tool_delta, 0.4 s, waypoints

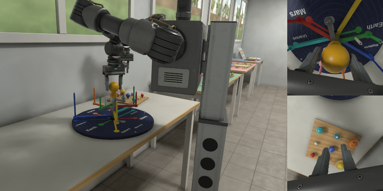R -122 237 1505, 0 100 0, -98 0 -21, 26. L -151 275 1157, 0 100 0, -86 0 -51, 63. Base. Camera 469, 1 26 97, 100 -3 0

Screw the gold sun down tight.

R500500500500500499500 L500500500500500506478
